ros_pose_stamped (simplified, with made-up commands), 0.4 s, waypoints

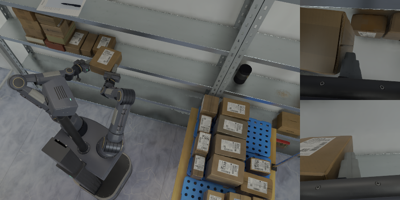R 547 102 1175, 95 31 4, 31 -95 1, 0. L 489 284 1180, 94 -3 -34, 1 100 -6, 0. Base. Camera -255 -624 2583, 43 23 -87, 51 -86 2
right_pose: {position: {x: 0.5469, y: 0.1024, z: 1.1749}, orientation: {x: -0.684, y: -0.112, z: -0.713, w: 0.107}}
right_gripper: {position: 0.0000}
left_pose: {position: {x: 0.4894, y: 0.2842, z: 1.1797}, orientation: {x: -0.015, y: 0.819, z: -0.029, w: 0.573}}
left_gripper: {position: 0.0000}
base: {forward: 0.0000, left: 0.0000, turn_left: 0.000}

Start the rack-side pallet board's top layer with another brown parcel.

right_pose: {position: {x: 0.5397, y: 0.1167, z: 1.1778}, orientation: {x: -0.678, y: -0.124, z: -0.714, w: 0.123}}
right_gripper: {position: 0.0003}
left_pose: {position: {x: 0.4910, y: 0.2695, z: 1.1816}, orientation: {x: 0.000, y: 0.817, z: -0.042, w: 0.575}}
left_gripper: {position: 0.0004}
base: {forward: 0.0077, left: -0.0060, turn_left: -0.025}
